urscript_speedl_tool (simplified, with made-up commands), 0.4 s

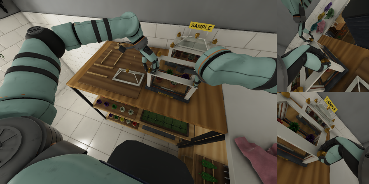R 232 344 263, 0 100 1, 63 -1 77, 14, tips 8 29 103, 20 53 105, 3 58 105. L 38 344 360, 2 100 0, -86 1 52, 13, tips 20 -28 104, 21 -53 105, 5 -54 106. Base. Head 20 47. Camera 493, -5 83 55, 100 6 0

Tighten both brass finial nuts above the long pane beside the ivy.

right: speedl(in_tool([-0.001, 0.000, -0.001, 0.01, 0.01, 0.34]), a=5)
right: rq_move(255)
right: set_thumb([-0.025, -0.055, 0.031])
right: set_index([0.006, 0.031, 0.015])
right: set_middle([-0.001, 0.021, 0.009])
left: speedl(in_tool([0.001, 0.002, -0.001, -0.01, -0.01, 0.36]), a=5)
left: rq_move(254)
left: set_thumb([0.029, 0.042, 0.019])
left: set_index([0.007, -0.027, 0.009])
left: set_middle([0.000, -0.030, 0.013])
set_base([0.000, 0.000, 0.000])
set_head([0.00, 0.00])
